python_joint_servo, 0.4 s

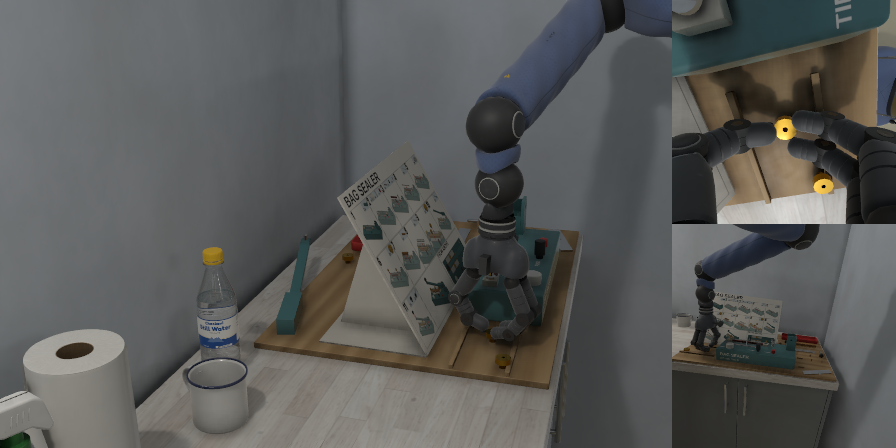R joints 94 27 -115 117 -67 -7 -2, 620 -76 29, 1 0 -100, -100 2 -1, 12, tips 0 -19 158, 15 17 160, -15 15 160. Torso joints 829. Base. Camera 119 1112 657, 54 -78 -32, -83 -56 -3
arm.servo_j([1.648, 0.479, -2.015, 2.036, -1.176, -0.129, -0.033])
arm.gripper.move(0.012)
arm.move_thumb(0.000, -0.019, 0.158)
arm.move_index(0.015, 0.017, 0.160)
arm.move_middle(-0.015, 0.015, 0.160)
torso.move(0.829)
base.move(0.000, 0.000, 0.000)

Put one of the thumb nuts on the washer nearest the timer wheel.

arm.servo_j([1.706, 0.506, -2.003, 2.063, -1.194, -0.078, -0.033])
arm.gripper.move(0.000)
arm.move_thumb(0.000, -0.015, 0.157)
arm.move_index(0.015, 0.013, 0.159)
arm.move_middle(-0.015, 0.013, 0.159)
torso.move(0.830)
